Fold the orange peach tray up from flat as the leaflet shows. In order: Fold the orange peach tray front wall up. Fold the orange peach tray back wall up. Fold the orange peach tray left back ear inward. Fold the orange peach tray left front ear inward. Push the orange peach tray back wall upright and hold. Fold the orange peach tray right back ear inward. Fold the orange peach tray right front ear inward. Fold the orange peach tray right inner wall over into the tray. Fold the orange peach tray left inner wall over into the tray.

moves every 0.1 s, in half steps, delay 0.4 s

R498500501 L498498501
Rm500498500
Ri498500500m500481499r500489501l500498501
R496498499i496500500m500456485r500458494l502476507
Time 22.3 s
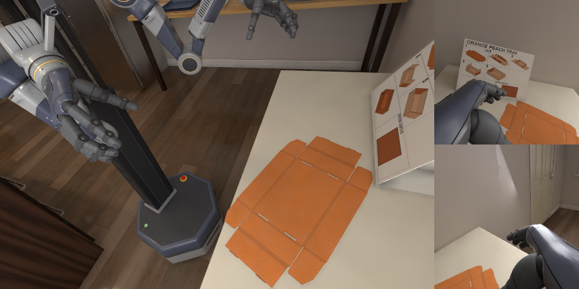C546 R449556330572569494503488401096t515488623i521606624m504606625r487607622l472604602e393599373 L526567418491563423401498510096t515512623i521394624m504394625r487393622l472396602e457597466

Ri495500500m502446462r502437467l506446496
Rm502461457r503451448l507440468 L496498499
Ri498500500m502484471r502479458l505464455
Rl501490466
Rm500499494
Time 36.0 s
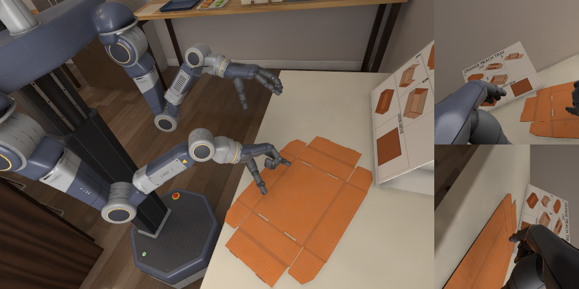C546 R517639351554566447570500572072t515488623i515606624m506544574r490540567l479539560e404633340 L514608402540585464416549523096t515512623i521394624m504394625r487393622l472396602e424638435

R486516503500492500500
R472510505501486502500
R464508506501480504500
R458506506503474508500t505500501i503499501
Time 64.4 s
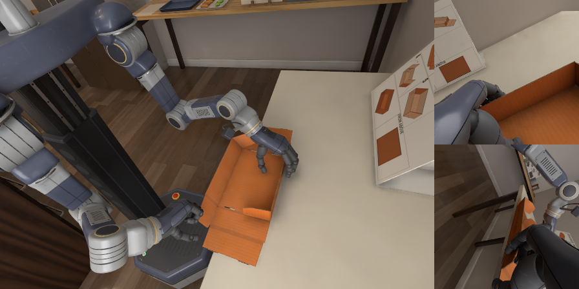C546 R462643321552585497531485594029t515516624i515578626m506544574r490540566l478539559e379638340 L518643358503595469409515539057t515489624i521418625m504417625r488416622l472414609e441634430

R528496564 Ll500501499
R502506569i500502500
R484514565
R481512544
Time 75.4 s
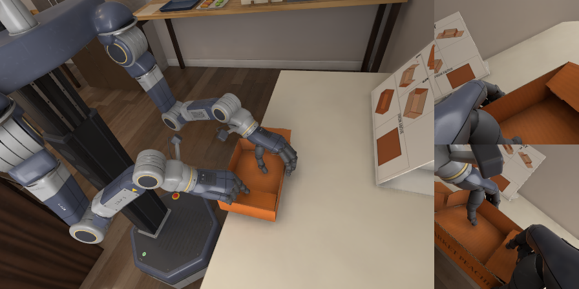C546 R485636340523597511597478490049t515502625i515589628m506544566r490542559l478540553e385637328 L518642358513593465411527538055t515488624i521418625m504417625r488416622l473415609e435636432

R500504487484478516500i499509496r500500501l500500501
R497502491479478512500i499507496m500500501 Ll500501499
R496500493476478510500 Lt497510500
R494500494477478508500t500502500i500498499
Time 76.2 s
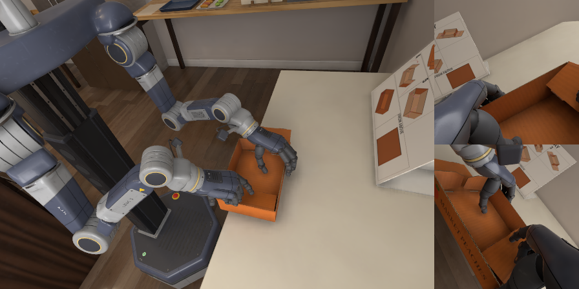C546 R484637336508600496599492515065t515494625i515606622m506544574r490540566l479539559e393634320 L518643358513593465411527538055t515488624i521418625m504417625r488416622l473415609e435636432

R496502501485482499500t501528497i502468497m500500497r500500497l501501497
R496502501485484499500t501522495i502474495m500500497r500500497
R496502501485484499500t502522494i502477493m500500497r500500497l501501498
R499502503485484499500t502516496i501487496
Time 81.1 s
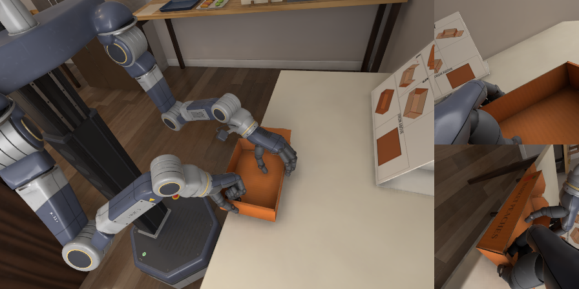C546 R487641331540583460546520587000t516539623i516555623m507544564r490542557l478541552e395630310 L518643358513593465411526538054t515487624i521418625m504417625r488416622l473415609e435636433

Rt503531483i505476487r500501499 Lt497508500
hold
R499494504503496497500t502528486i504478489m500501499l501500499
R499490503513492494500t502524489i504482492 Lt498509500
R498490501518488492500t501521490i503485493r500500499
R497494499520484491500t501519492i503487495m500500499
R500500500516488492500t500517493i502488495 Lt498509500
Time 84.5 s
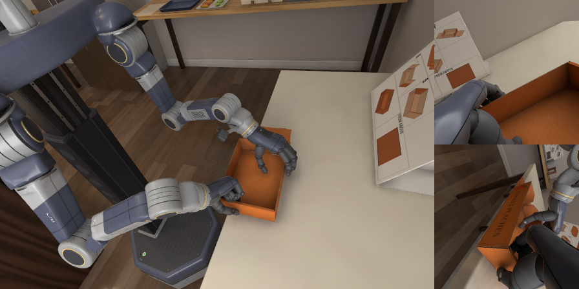C546 R487642331548585478537503593005t515533623i516560623m507546561r490543557l478541551e389632312 L518643358513593465411527538055t515488624i521418625m504417625r488416622l473414609e435636433

Rm499501509l501500502 L505490502
Rm499501511r500500502 L505454509
Rm500502511r500500502l500500502 L503412516t500500501
Rm500503512r500500502 L495404535t502495501
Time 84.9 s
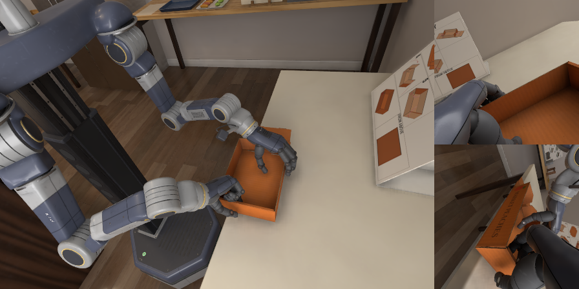C546 R487641331549585478537502593014t515526624i515568625m507543568r490540562l478539557e389632312 L518643358513593465411527538055t515488623i521418625m504417625r488416622l473414609e435636433

Rm500504511l500500501 L485422562t502494501
Rm500505511 L485452556
Rm499506511 L494482525
Rm499506510 L500498506
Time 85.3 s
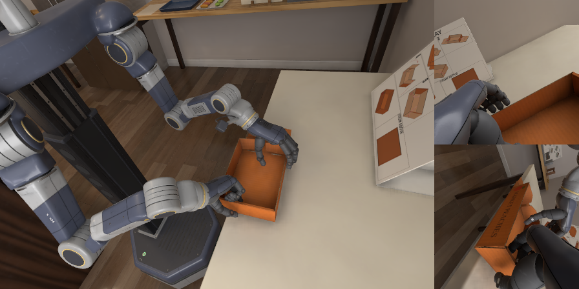C546 R487640331549585479537502593014t515526624i515568625m506541571r490540564l479539558e389632312 L519636360512593465411526538063t513496624i521418625m504417625r488416622l473414609e439634431

hold
L500500500
Rm500500499 Li500499500
Rm500499498 Lt500502500i499496501m500504499r500501500
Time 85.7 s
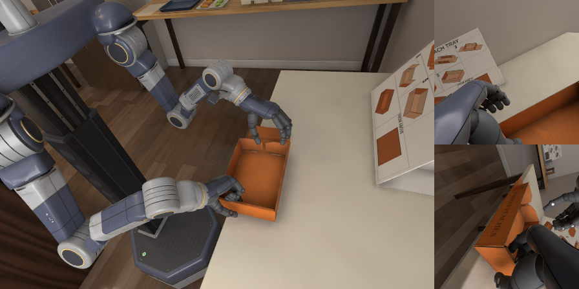C546 R487640331549584478537502593014t515526624i515568625m506542575r490540566l479539560e389631312 L516621370513593465411527538057t515490625i521418625m504417625r488416622l473414609e441634432

Lt500509500i498489501m500518489r500516495l501507501
Rm500499497 Lt500517500i496483500m501532472r501537477l504530494
Rm500499497 Lt501519498i496483497m502532461r502538459l506544474
Li497490497m501518464r503523453l505535456
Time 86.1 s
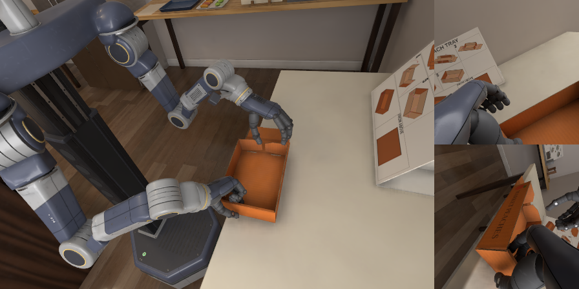C546 R488642331548585478537503593017t515526624i515568625m506547581r490540566l479539560e389632312 L517621370513593465411526538057t515490625i521417625m504417625r488416622l473414609e441634432

Rm500499498 Lm500505481l502514460
Rm500499498 Lm501502493
Lm501501496r500500497l500499493
Rm500499498
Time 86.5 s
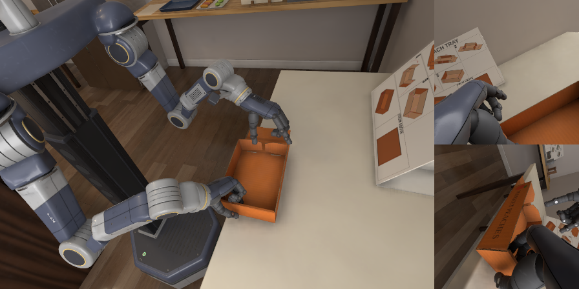C546 R488642331548585478537503593016t515526624i515568625m506546578r490540566l479539560e389632312 L517621370513593465411526538067t515507625i517399625m505450597r489453597l477447601e441634432

Ll501500499
hold
hold
hold
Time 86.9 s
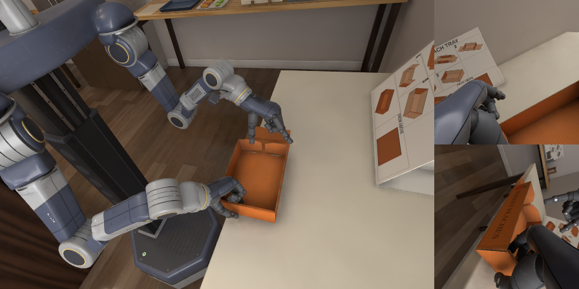C546 R488642331548585478537503593015t515526624i515568625m506545576r490540566l479539560e389632312 L516621370513593465411526538069t515512623i516399625m506457576r490460567l478461561e441634432

hold
R498454501t500498500i500503500 L495498510508510491500t500499501i500497499
R503414503t500495500i500505500e543466447 L492498520516520484500t499497501i499499500
R519430519503496501500e553462452 L489498523517522482500
R538468536507494502500t500496500i500504500 L489498523517522482500t500497501i500501500
R547496550 L489498525517522482500t500496501i500503501
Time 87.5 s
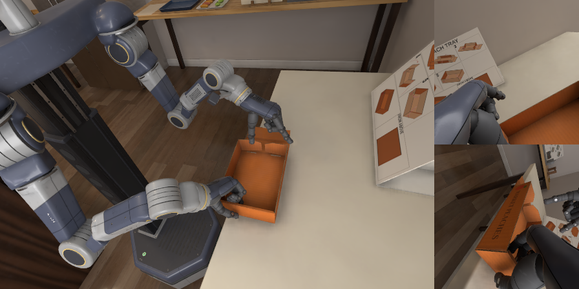C546 R487641331548585478537503593015t515526624i515568625m506544575r490540566l479539560e389632312 L516621370513593466412527539069t515512623i516399625m507457574r490460566l479461560e441634432

R546512554503498501500t500497500i500503500 L491498524519522481500t500489502i500510502m500500498r500499498l500499498
R541526552 L489498523519522481500t500497501i500503501m500499500r500499500l500500499
R536538545500500500500 L487498523517522482500t500490502i500511502m500500499r500500498l500500498
R526556533 L489496523517522482500t500502499i500498499m500500501r500500501l500500501
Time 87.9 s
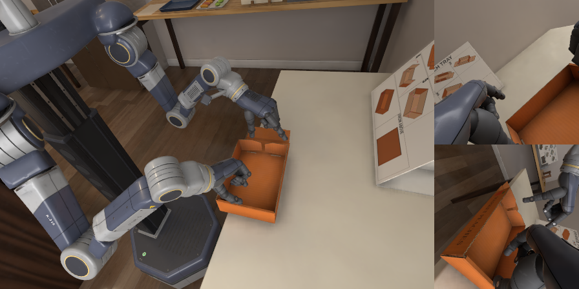C546 R493628336548586482535500594023t515520624i515573625m506544574r490540566l479539560e400625304 L515621375521595476424532557065t515508624i515399625m507457574r490460566l479461560e439635434

R516568522 L489498523517522482500
R506556511 L489500523517522482500t500504498i500496498
R499536504 L489500523519522481500t500499499i500501499
R498524501 L489498523519522481500t500497500i500503500
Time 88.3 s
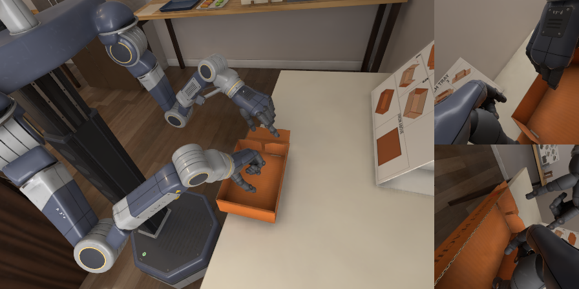C546 R503635347547587483534500594026t515518624i515576625m506544574r490540566l479539560e408623306 L513621381532594484440533573051t515499626i515409628m507457573r490460565l479461558e437635436

R497524499i500501501 L489498523517522482500t500496500i500504500
R497526499 L491500524518522483500t500496500i500504500
Rt502500501i501502501 L493502523519522483500t500496500i500503500
Rt503500501 L493502523519522481500t500496500i500503500
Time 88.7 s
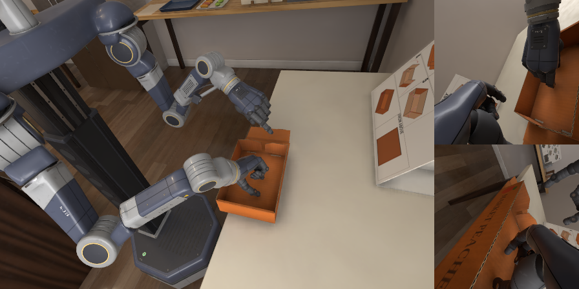C546 R504645349548586483534500594027t514518624i515575625m506544574r490540566l479539560e406626310 L511620386543590491459529586055t515501625i515406626m507457574r490459566l479461560e434636438

Ri502502501 L493502522519522481500t500496500i500504500
Rt504499501i502502501 L493500523518522483500
Ri503503501 L493500523518522483500t500497500i500504500
Rt505499501 L492502526519522481500t500497500i500503500
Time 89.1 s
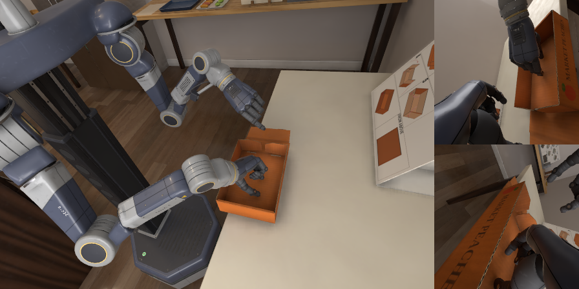C546 R504645349549585483535499594026t513518624i514575625m506544574r490540566l479539560e405626310 L509620391554584495478520595048t515496625i515411626m507457574r490459566l479461560e432636439

L493502523517522482500t500497500
Rt505499501 L496500514509514490500t500494500i500506500r500500499l500500499
L501500504t501484498i501517498m500500497r500500497l500500497
Rt506498501i503504501 Lt500498500i500503500m499500500r500501500l501500500
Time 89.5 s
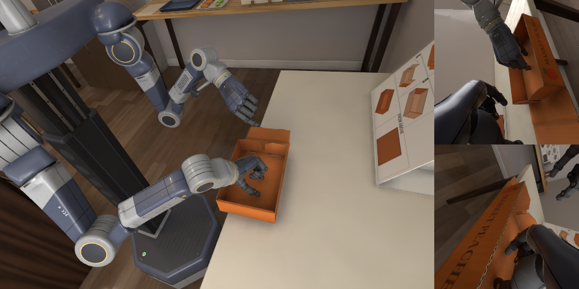C546 R504645349549585482535499594026t513518624i514575625m506544574r490540566l479539560e405626310 L507620397565576496497508600041t515492625i515415626m507457574r490459566l479461560e429637440

Lt500505500i500493500m500500501r500500501l500500501
Rt506498500 Lm500500502
hold
Rt506497500
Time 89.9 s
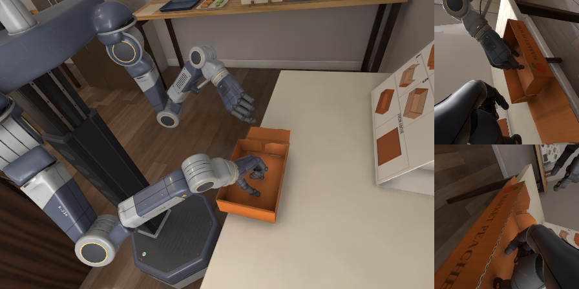C546 R504645349549585482535499594026t514518625i515575625m506544574r490540566l479539560e405626310 L507619399570572495505502600024t516481624i516428625m507457572r490459564l478461558e427637440

hold
Ri502505501
hold
Rt506498501
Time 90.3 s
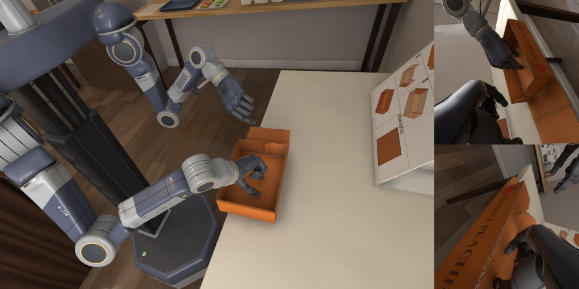C546 R504645349549585483535499594026t514518624i515575625m506544574r490540566l479539560e405626310 L507620399569572495505502600037t515489624i515417625m506457574r490460566l478461559e427637440

Rt507497501 L502502499
Ri502506501 L492512520501498497500t500496500i500503500
L470532555500494494500t500490500i500509500m500500498r500500499l501500499
L456546574499492492500t500497500i500502500m500499500r500501500l501500500
L456550574501490491500t501487498i501512498m500500499r500500499l500500499
Ri502507500 L464554561501492489500t500501500i500499500m500500501r500500501l500500501
L472558543500496487500
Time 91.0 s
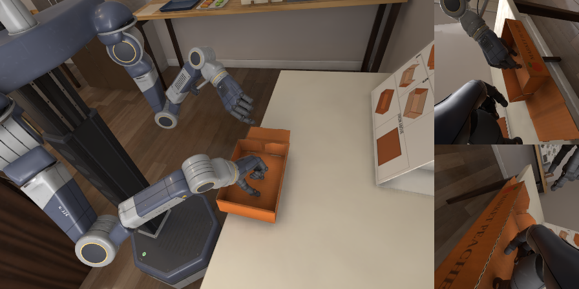C546 R504645349549585483535499594026t514518624i515575625m506544574r490540566l479539560e405626310 L505621403571571496504501600034t515487624i515419625m506457574r490460566l478461559e424638440

L482562529501500485500i499495501e426470456
Rt508496501 L489564518501500485500e444472460
L501566510502500489500
L520568502
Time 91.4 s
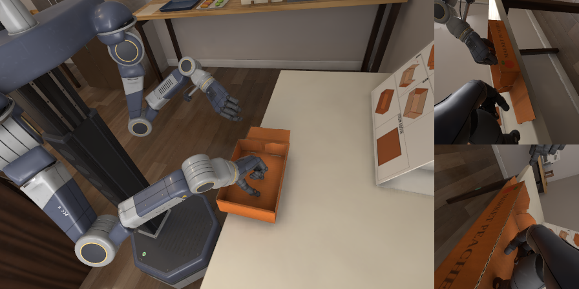C546 R504645349549585483535499594026t514518624i515575625m506544574r490540566l479539560e405626310 L496631416575566500498502600021t516478624i516427625m506456573r490460565l479461559e398635431

Rt508495500i501506501 L540554493
L557530483500500500500
L551508483
L526492489
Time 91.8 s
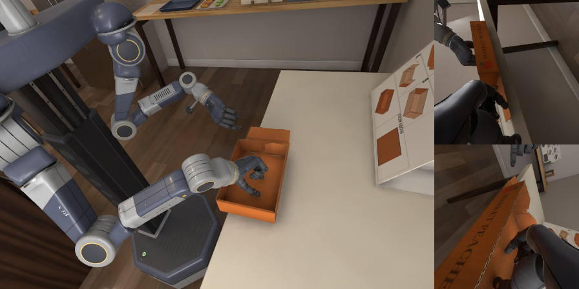C546 R504645349549585482535500594026t514519624i515577625m506544574r490540566l479539560e405626310 L494647421582557501498501600029t515484624i515422626m506456574r490460566l479461560e385630423

Rt509495501 L509470497496506499500
L509446501489514499500
Rt509495501i501507502 L509430497486520503500
L509422484484522510500
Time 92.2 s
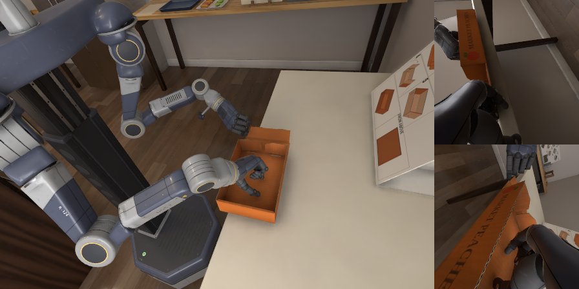C546 R504645349549585483534499594027t514518624i515576625m506544574r490540566l479539560e405626310 L504652418582557501498501600029t515484624i515422626m506456574r490460566l479461560e392633428

L507428472484520514500t500499500
L505444465489518517500
Rt509496501 L504460461491516518500i500501500
L504468461491516516500
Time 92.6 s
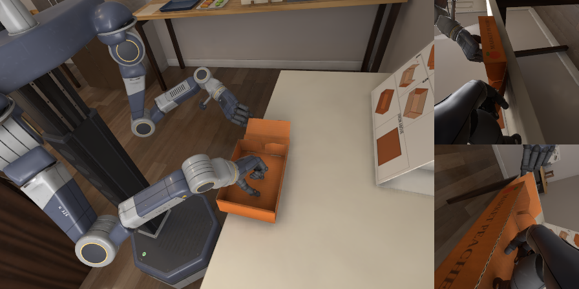C546 R504645349549585483534499594027t515517624i515575625m506544574r490540566l479539560e405626310 L506640417581558487509509599029t515484624i515423626m506456574r490460566l479461560e400636431

L502476461491516516500t500499500i500501500
Rt510495501i502508500 L501482460493514517500
Ri502509500 L500484458493512517500t500499500i500501500
L500490458493512515500
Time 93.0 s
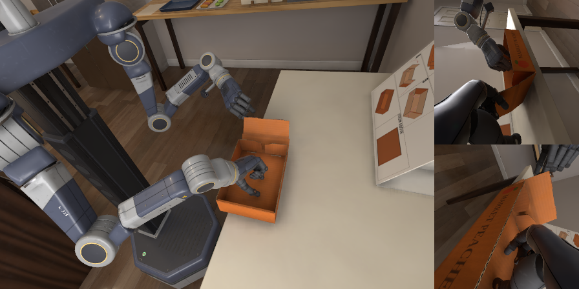C546 R504645349549585483534499594027t515517624i515575626m506544574r490540566l479539560e405626310 L506628409570565472521520596028t515483624i515424626m506456574r490460566l479461560e415638437

Ri501508500 L499494454494514515500t500497500i500503500
L497498448496514514500t500493499i500507499m500500498r500500498l500500498
L496504446499514511500t499499500i499500500m500500501r499500500l500500499
Rt510495500 L494512451504512505500m500500501
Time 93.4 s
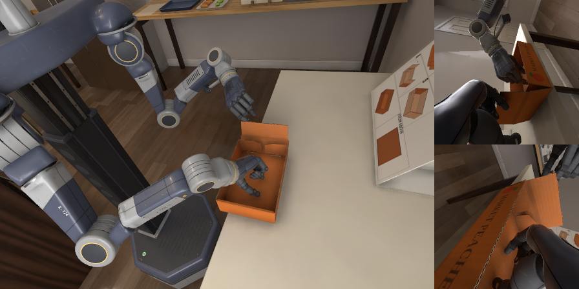C546 R504645349549585482534500594027t515518625i515576626m506544574r490540566l479539560e405626310 L506624399558571461528528592026t515482624i515425626m506456574r490460566l479461560e425638440

L494522458509510501500i500495500r500500501l500500501
Ri501506501 L493530462515508499500t500501500i500495500
Rt503502500i500499500 L495534472518504498500
R497526499502500506500t502509499i501493499m500500498r500500498l500500498 L496534482521502495500i499495501
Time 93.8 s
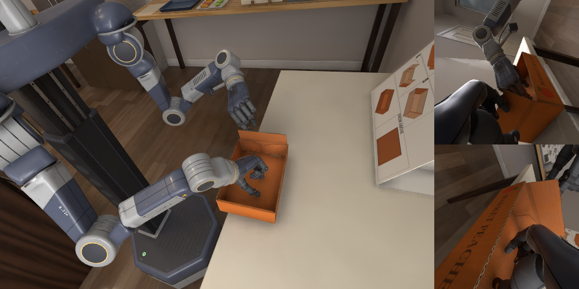C546 R504645349549585482535500594028t515518625i515577625m506544574r490540566l479539560e405626310 L505625388547575454535532588021t515479624i515430625m506457574r490460566l479461559e432636441

Rt502514498i502487498m500500497r500500497l501500497 L499526490517500494500
Rm500500497 L501512496508500497500
R499524496i502488499m500500497r500500497l501501497 L500504500
Rt503503500i502492500m500500497r500500497 Li500501500
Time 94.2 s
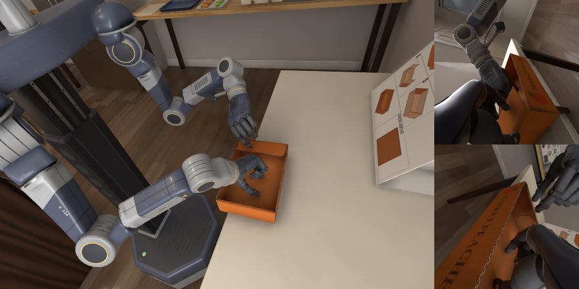C546 R504645350549585482534500594028t514517624i514577625m506544574r490540566l479539560e405626310 L503631381545580461539522589024t515480624i515426625m506456574r490460566l478461560e434636440

Rt503498501i502495500m500500497l500500498 Li501502500
Rt503496501i502497500m500500497r500501497l500500498 Li501503499
Rt503495501i502498500r499501498 Li501503499
Rt503494501m501500500r499501500l500501500 L499502498i501503499
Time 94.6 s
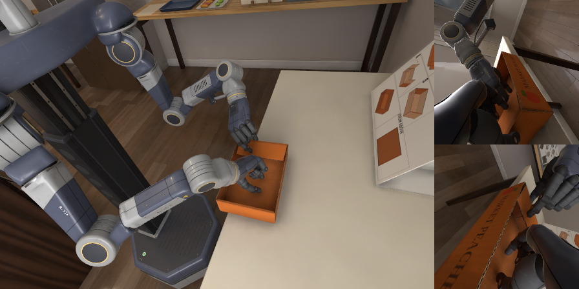C546 R504645350549586484534498594017t512527623i514574624m506544570r490540562l479540556e405626310 L503634381547581465540516590026t515480624i514422626m506456574r490460566l478461560e434636440

Ri502499501m500500502r500500502l500500502 Li501502500
Rt503493502i501500501m500500503r500500503
Rm500500503r500500503l500499502 L499500498t500496500i500502500m500500499
Rt503493501 Lt501491499i501507499m500500497r500500497l501500498
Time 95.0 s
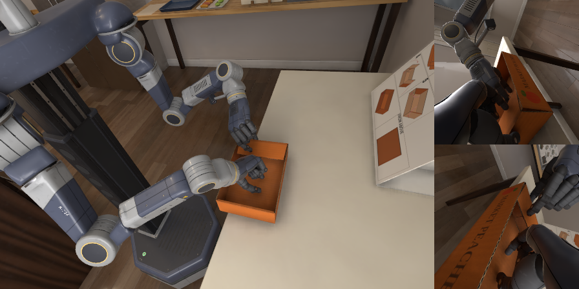C546 R504645350549586484534498594017t512527623i514574624m506544567r490541559l479540554e405626310 L503634381547581465540516590025t515480624i515425625m506456574r490460566l478461560e433636440

Rm500500502r500500502l500500502 Lt501488498i501510499
Lt500494499i500505500m500500497r500500497l501500497
Rm500500502 Lt500497499i500501500m500500497r500500497
Lt500498500m500500497r500500497l500500498
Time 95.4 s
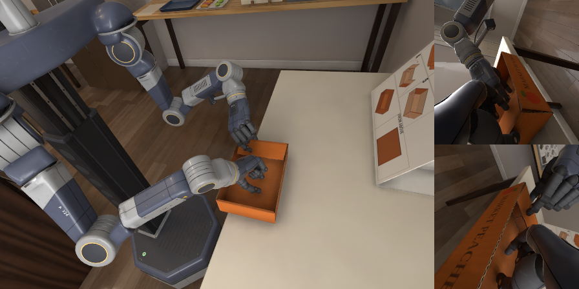C546 R504645350549586484534498594018t512526623i514575625m506544570r490541562l478540556e405626310 L503634381547581465540516590023t515479624i515426625m506456574r490460566l478461560e433636440

Rr500499501 L499502496504500499500i500499500l500500498
Ri501501500 L499512496514496497500t500499500i500498500m500500501r500500501l501500500
Rr500500501 L499520496524492496500t500501500i499497501m500500504r500500503l500500502
Rl501500501 L499520498523490494500t500503500i499496501m500500505r500500504
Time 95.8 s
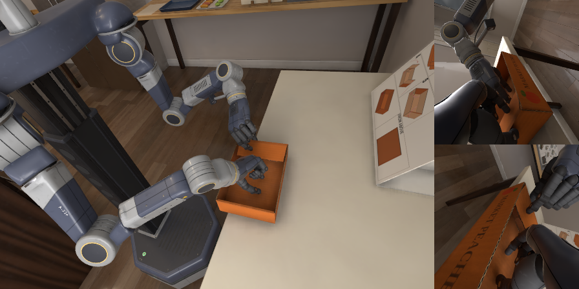C546 R504645350549586484534498594020t512524623i514575625m507543572r490541564l478540558e405626310 L503634381547581465540516590017t515476624i516432625m506456570r490460562l479461556e433636440

L500514500519490494500i500498500m500501503r500499503l500500502
Ri501500501 L498510501517488494500m500500502r500500502l500500502
L498510501517488494500t500499500i500501500l500500502
L501512502521486493500t501492499i501508499m500499500l500500501
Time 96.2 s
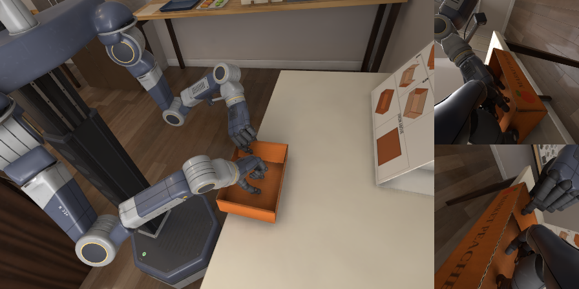C546 R504645350549586484534498594020t512524623i514575624m507544573r490540565l478540558e405626310 L503637381550584477536504593019t515477624i515429625m507457571r490460563l479461557e434636440

L501514504525484493500m500500498r500499498l500500499
L503514503527482493500e513496502
L504512501525484492500t500497499i501505499m500500498r500499498l501500498
L504508501515490495500t500497500
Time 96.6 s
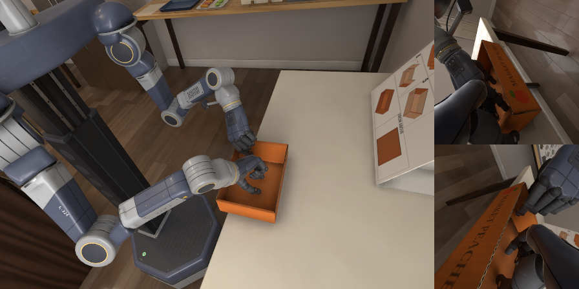C546 R504645350549586484534498594020t512524623i514575625m507544573r490541565l479540559e405626310 L503639382555583493528490596020t515478624i515428625m507457574r490460566l478461559e433636439

Li500503500r500500499
Lm500500499
Lt499504501i499495501m500500503r500501503l500500503
Lt499499501
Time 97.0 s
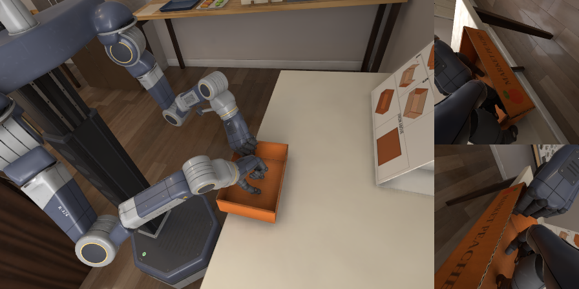C546 R504645350549586484534498594020t512524623i514575625m507544573r490541565l479540559e405626310 L504641383559580515515471595010t516470623i516434624m507457571r490459563l479461557e435636439

hold
Lt500496500
Lt500496500i500499500
Lt500496500
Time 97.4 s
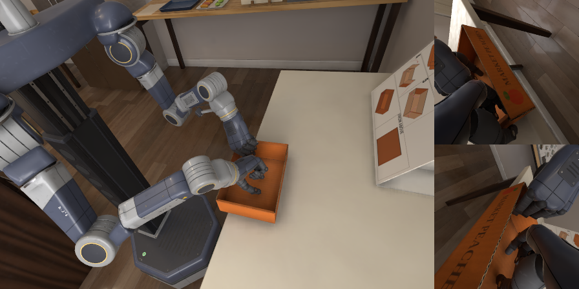C546 R504645350549586484534498594021t512524623i514576625m507544573r490541565l479540559e405626310 L504641383559579516514470594011t515470624i515432625m507457572r491460565l479461559e435636439

hold
Lt500501500
Lt501486495i502515497m500500498r500500498l500500498
Lt503472488i504529491m500500497r500500497
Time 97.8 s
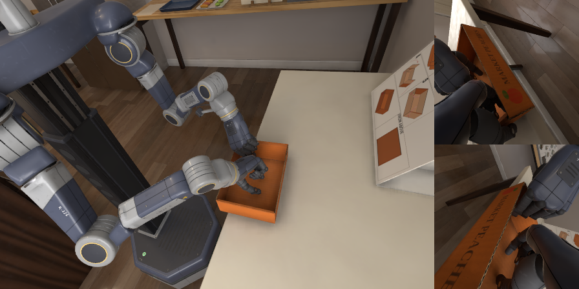C546 R504645350549586484534498594021t512524623i514575625m507544573r490541565l479540559e405626310 L504641383559579516515470594008t515466624i515429625m507457574r491460566l479461560e435636439

Lt505465481i506535485m500500497l501500497
Li506532486m500500497r500500497
Lt504466482i505529487m500500497r500500497l501500497
L496500495t504467482i503519492m500500497
Lm500500497r499500497l500500498
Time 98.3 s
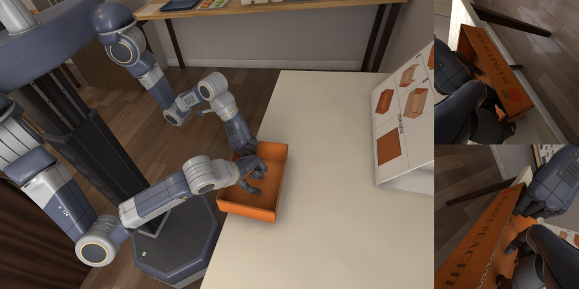C546 R504645350549586484534498594021t512523623i514575625m507544573r490541565l479540559e405626310 L504641383559579516515470594002t515462623i515433624m507457571r491460564l479461558e435636439

Lt504467481i501521490m500500497l500500498
Lm500500497r500499497l500500498
L495502498495506504500
L497496499484512508500m500499498l500499498
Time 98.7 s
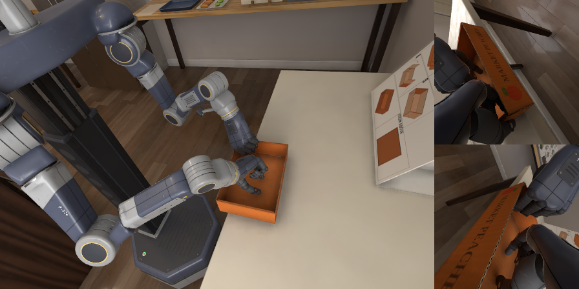C546 R504645350549586484534498594021t512523623i514575625m507544573r490541565l479540559e405626310 L505641384559579516514470594000t517459623i521443622m507456568r491460561l479461555e435636439

L499494498483512506500
Lt507467481i504520490m500500498r499499499
hold
Lr499499499l500499499
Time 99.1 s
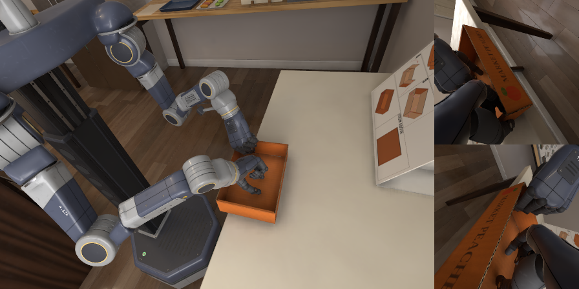C546 R504645350549586484534498594021t512523623i514575625m507544573r490541565l479540559e405626310 L504641384558581511518474595000t515459623i517443622m507456564r491460558l479461553e435636439

hold
hold
L498490494491506503500t505472485i503518492r500498499
L499486496483512506500t505476488i503513495
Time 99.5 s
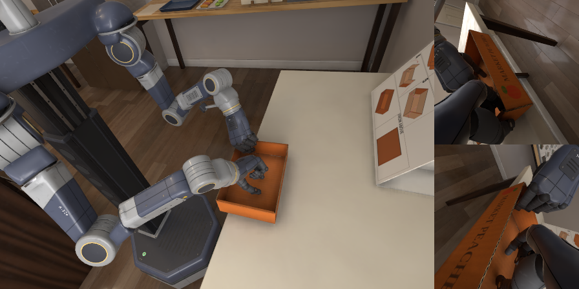C546 R504645350549586484534498594021t512523623i514575625m507544573r490541565l479540559e405626310 L504641384556583505521480596000t516458622i516443622m507455562r490458556l478459551e434636440

L499486498479514505500t504480490i502510496
L498490501477514506500t503482492i502508497
L498500501485510505500t501485493i500507497
L497508499i500506497
L497516497t501486494i500505498
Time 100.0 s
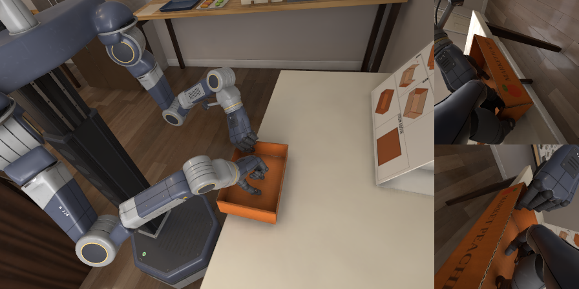C546 R504645350549586484534498594022t512522623i514574624m507544573r490541565l479540559e405626310 L504641384553584495527488595000t517458622i517442623m507455562r490457556l478459551e434636440

L497524497500500500500t501487495i501504499m500500501
L497526499t501488495
L497528499t500488495i501506498
L499528498
